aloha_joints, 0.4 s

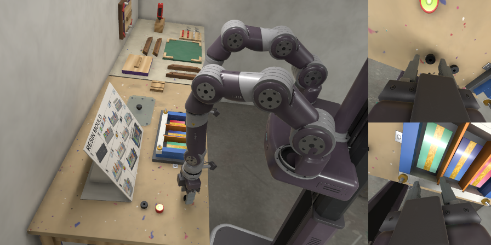R joints -14 55 22 93 -1 10 -31, 426 -101 87, 0 0 -100, 71 -70 0, 49. L joints -4 56 34 95 1 -6 37, 361 171 38, 1 0 -100, 55 -83 0, 49. Torso joints 878. Base. Camera 253 839 922, 18 -76 -62, -94 -31 11
[-0.063, 0.973, 0.600, 1.667, 0.011, -0.105, 0.639, 0.52, -0.238, 0.966, 0.381, 1.624, -0.012, 0.166, -0.546, 0.53, 0.878, 0.000, 0.000, 0.000]

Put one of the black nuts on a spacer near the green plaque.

[-0.068, 0.975, 0.599, 1.662, 0.015, -0.102, 0.674, 0.52, -0.236, 0.966, 0.380, 1.623, -0.012, 0.167, -0.549, 0.53, 0.878, 0.000, 0.000, 0.000]
